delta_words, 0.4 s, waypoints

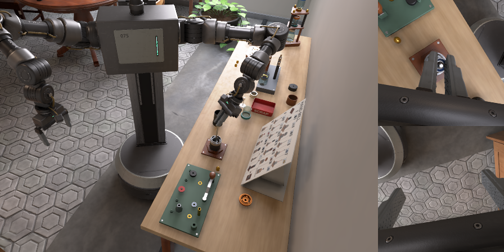R -513 802 749, 0 100 0, -44 0 -90, 110. L 162 846 881, -46 86 -22, -41 1 91, 12. Base. Camera 1764, 2 70 71, 100 -3 0

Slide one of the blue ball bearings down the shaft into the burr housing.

R right 1 near 1 tipaway 0 L right 1 down 26 away 2 tipaway 1 B500500500
